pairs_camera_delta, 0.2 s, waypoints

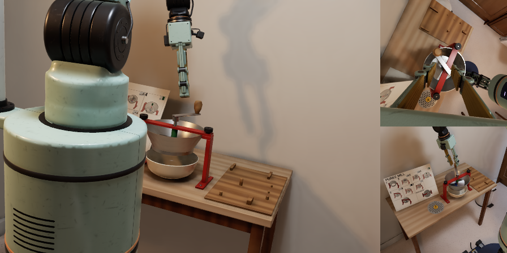R -21 -133 1565, 7 100 2, -5 2 -100, 50. Camera 623, 11 -95 -28

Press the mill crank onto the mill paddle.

position x=-8 y=+8 z=-15 rotation rx=+5.3 ry=-14.4 rz=+4.4
